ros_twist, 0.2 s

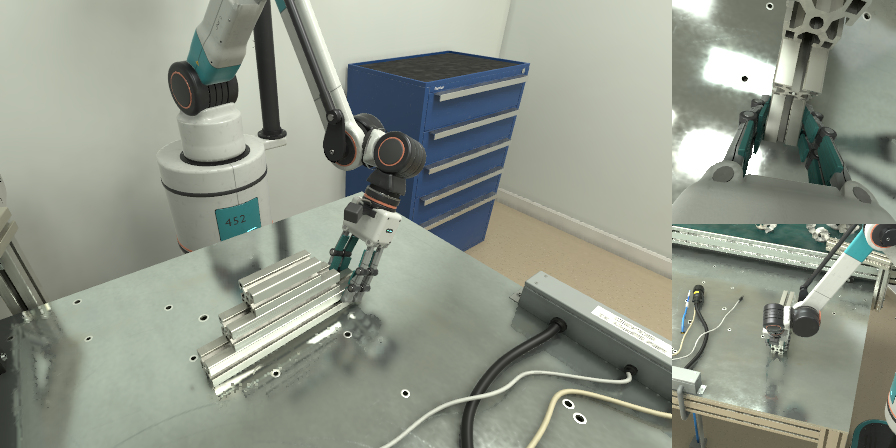R 594 16 35, 3 -49 -87, -100 -6 0, 45. Camera 1011 -310 505, -68 50 -54, 59 81 0

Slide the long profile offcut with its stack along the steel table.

twist: {linear: {x: -0.139, y: 0.122, z: 0.000}, angular: {x: -0.01, y: 0.00, z: 0.18}}
gripper: {position: 0.030}
